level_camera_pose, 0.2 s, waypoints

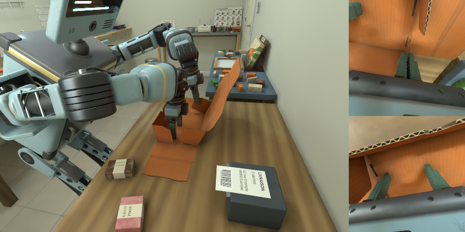R -12 423 610, 0 100 0, 28 0 96, 76. L 82 369 746, 22 97 -6, 28 0 96, 3. Base. Camera 438, -3 51 86, 100 5 0
R497606403500600500528500596076 L521592437522597494528500596003 B500500500

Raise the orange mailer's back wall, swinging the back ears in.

R497608402499600500529500596076 L518596437523597493529500596005
